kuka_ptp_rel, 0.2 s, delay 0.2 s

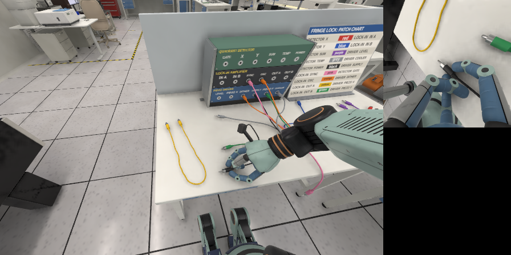R joints 28 -22 138 43 76 36, 247 52 873, 6 62 -78, 12 -78 -61, 25, tips 0 29 108, 16 9 142, -13 5 140. Torso joints 36. Base. Head -9 49. Camera 96 199 1276, 65 -10 -75, -15 -99 0

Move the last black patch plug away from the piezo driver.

PTP_REL {A1 0.01, A2 -0.05, A3 0.04, A4 0.00, A5 0.01, A6 -0.01}
GRIP(31.5)
SET_index({index_x 0.8, index_y -0.6, index_z 0.1})
SET_middle({middle_x 4.6, middle_y -6.0, middle_z -1.4})
